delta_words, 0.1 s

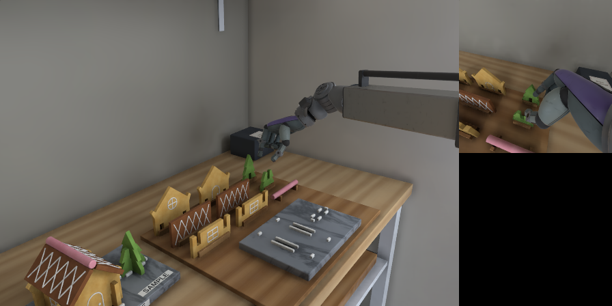R 99 402 998, -38 84 -40, -75 -2 66, 15, tips 15 24 122, 15 71 123, 6 37 87, -9 31 78, -19 32 71. Base. Camera 506, -1 37 93, 100 2 0

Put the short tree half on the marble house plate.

R down 3 away 1 ccw 2 tipright 1t500500500i500501500m501499499r500500500l500500500 B500500500
